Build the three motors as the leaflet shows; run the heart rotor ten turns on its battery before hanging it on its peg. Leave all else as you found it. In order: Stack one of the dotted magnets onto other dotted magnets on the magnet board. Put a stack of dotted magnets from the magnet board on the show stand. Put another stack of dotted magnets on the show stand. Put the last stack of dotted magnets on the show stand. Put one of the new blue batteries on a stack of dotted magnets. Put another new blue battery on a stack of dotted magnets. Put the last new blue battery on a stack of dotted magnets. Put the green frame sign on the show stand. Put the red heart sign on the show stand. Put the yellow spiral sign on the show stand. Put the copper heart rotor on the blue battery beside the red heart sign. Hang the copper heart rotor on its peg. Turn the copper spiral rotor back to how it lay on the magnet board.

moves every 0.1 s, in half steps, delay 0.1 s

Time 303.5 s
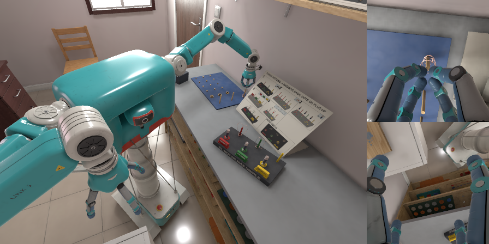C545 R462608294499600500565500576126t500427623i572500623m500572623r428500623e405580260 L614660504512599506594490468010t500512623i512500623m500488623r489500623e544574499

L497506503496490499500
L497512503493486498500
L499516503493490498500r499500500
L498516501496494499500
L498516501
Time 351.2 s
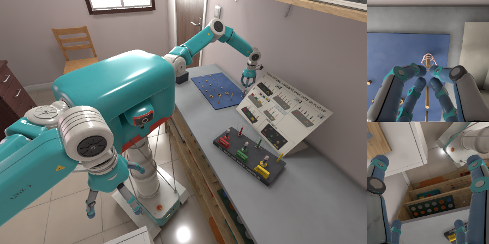C545 R462608294499600500565500576126t500427623i572500623m500572623r428500623e405580260 L613658502508600503591494459012t500513623i512500623m500487623r487500623e544574499

hold
hold
hold
hold
hold
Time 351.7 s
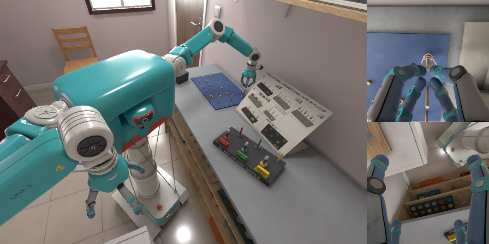C545 R462608294499600500565500576126t500427623i572500623m500572623r428500623e405580260 L613658502508600503591494459012t500513623i512500623m500487623r487500623e544574499

hold
hold
hold
hold
hold
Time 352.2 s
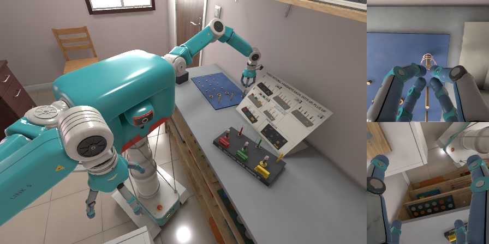C545 R462608294499600500565500576126t500427623i572500623m500572623r428500623e405580260 L613658502508600503591494459012t500513623i512500623m500487623r487500623e544574499

hold
hold
hold
hold
hold
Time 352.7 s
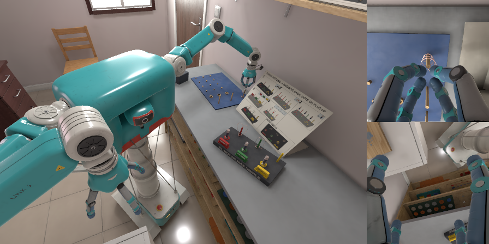C545 R462608294499600500565500576126t500427623i572500623m500572623r428500623e405580260 L613658502508600503591494459012t500513623i512500623m500487623r487500623e544574499

hold
hold
hold
hold
hold
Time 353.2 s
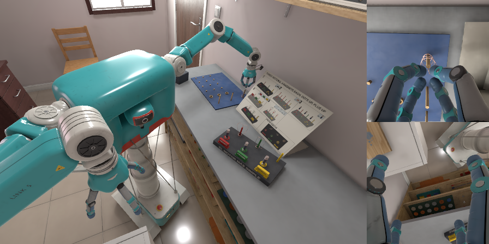C545 R462608294499600500565500576126t500427623i572500623m500572623r428500623e405580260 L613658502508600503591494459012t500513623i512500623m500487623r487500623e544574499

hold
hold
hold
hold
hold
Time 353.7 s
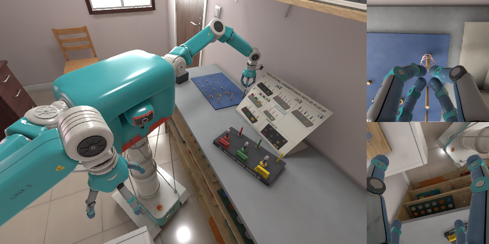C545 R462608294499600500565500576126t500427623i572500623m500572623r428500623e405580260 L613658502508600503591494459012t500513623i512500623m500487623r487500623e544574499

hold
hold
hold
hold
hold
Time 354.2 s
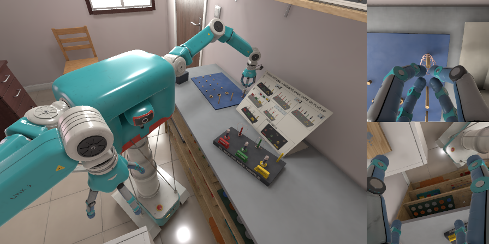C545 R462608294499600500565500576126t500427623i572500623m500572623r428500623e405580260 L613658502508600503591494459012t500513623i512500623m500487623r487500623e544574499

hold
hold
hold
hold
hold
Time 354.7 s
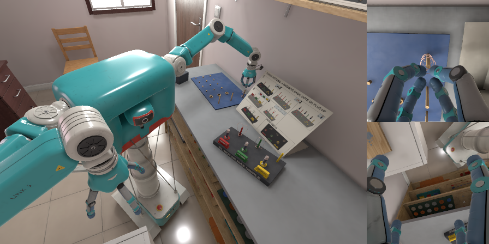C545 R462608294499600500565500576126t500427623i572500623m500572623r428500623e405580260 L613658502508600503591494459012t500513623i512500623m500487623r487500623e544574499

hold
hold
hold
hold
hold
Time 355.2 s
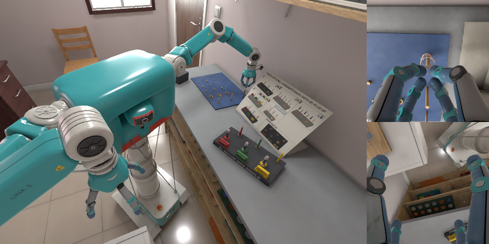C545 R462608294499600500565500576126t500427623i572500623m500572623r428500623e405580260 L613658502508600503591494459012t500513623i512500623m500487623r487500623e544574499

hold
hold
hold
hold
hold
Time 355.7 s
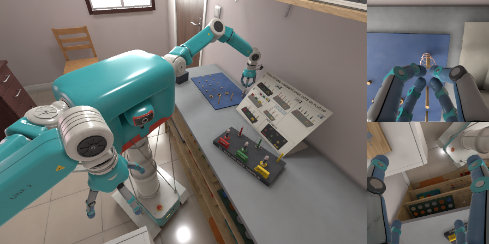C545 R462608294499600500565500576126t500427623i572500623m500572623r428500623e405580260 L613658502508600503591494459012t500513623i512500623m500487623r487500623e544574499

hold
hold
hold
hold
hold
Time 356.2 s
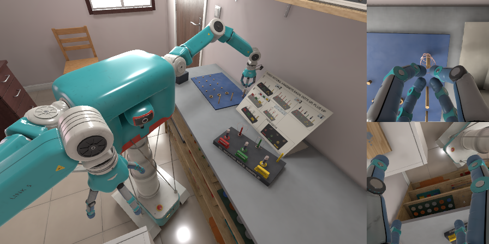C545 R462608294499600500565500576126t500427623i572500623m500572623r428500623e405580260 L613658502508600503591494459012t500513623i512500623m500487623r487500623e544574499

hold
hold
hold
hold
hold
